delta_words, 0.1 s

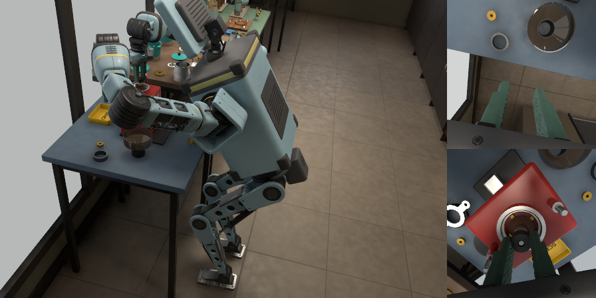R -268 815 1553, 0 100 -1, -65 0 -76, 22. L -328 782 1306, 0 100 -1, 97 0 -24, 32. Base. Camera 1837, 5 59 80, 100 -9 0

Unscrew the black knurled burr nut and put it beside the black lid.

R up 1 ccw 30 tipleft 1 close 22 L right 0 B500500500
